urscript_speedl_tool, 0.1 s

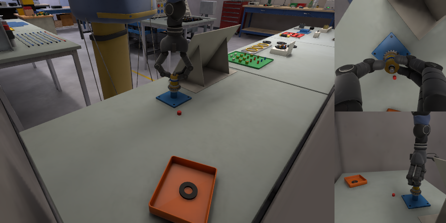R 29 320 753, 0 100 1, 100 0 -6, 22, tips 0 -22 157, 15 18 159, -15 27 161. Base. Camera 425, 0 55 83, 100 0 0

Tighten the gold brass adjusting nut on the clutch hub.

speedl(in_tool([0.004, -0.009, -0.009, -0.01, 0.00, 0.40]), a=5)
rq_move(245)
set_thumb([0.000, 0.000, 0.000])
set_index([0.000, 0.000, 0.000])
set_middle([0.000, 0.000, 0.000])
set_base([0.000, 0.000, 0.00])
